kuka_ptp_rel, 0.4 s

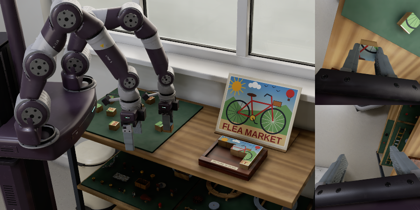R joints -22 18 6 128 0 28 22, 342 -75 251, 0 0 -100, 0 100 0, 94. L joints 14 22 54 87 -2 19 -17, 385 275 99, -1 1 -100, 8 100 1, 35. Torso joints 752. Base. Camera 739 -1333 1085, -21 85 -48, 98 21 -6

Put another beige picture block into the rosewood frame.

R: PTP_REL {A1 -0.05, A2 -0.18, A3 0.04, A4 0.21, A5 -0.03, A6 -0.12, A7 0.07}
L: PTP_REL {A1 -5.29, A2 17.43, A3 -11.99, A4 -20.08, A5 4.34, A6 11.99, A7 39.61}
L: GRIP(27.2)
